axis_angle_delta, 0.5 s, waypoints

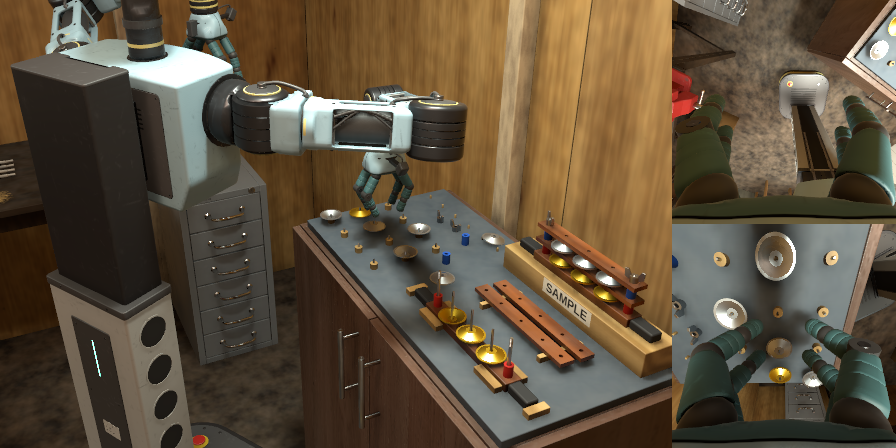R 402 -256 111, -1 -1 -100, -86 50 0, 40, tips 19 -28 131, 19 29 131, -19 28 131, -19 -28 131. L 362 172 332, 0 0 -100, 0 -100 0, 112, tips 19 66 131, 19 -66 131, -19 -66 131, -19 66 131. Base. Camera -776 -1010 831, 70 53 -48, 59 -81 -2

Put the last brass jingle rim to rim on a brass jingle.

right position: 7.3 10.9 -2.5; rotation: 0.37 -0.92 -0.13 0.5; thumb: 0.0 0.0 0.0; index: 0.0 0.0 0.0; middle: 0.0 0.0 0.0; ring: 0.0 0.0 0.0
left position: 0.0 0.1 0.0; rotation: -0.95 -0.31 -0.03 0.1
base: 0.0 0.0 0.0
